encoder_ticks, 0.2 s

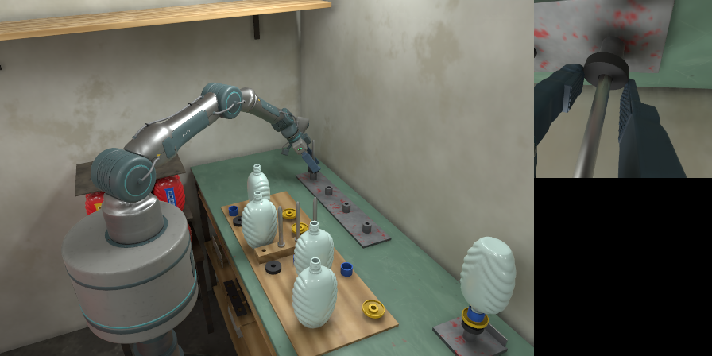R joints -32 72 52 -41 40 83, 784 353 75, 53 -16 -83, 36 93 5, 46. Torso joints 249. Base. Camera 66 -1010 867, 30 82 -49, 93 -37 -5
1681,2870,2636,1583,2502,2989,46,249,0,0,2048

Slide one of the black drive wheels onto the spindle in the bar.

1681,2870,2637,1582,2502,2990,61,249,0,0,2048
